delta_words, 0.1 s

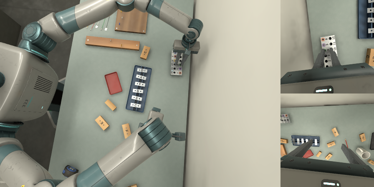R 43 695 -36, 0 100 0, -29 0 -96, 128. L 245 932 340, -2 96 -27, -100 0 8, 24. Base. Camera 1779, 1 99 16, 100 -1 0

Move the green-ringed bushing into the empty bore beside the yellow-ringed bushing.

R right 0 tipaway 0 L right 11 down 8 near 10 tipaway 0 B500500500
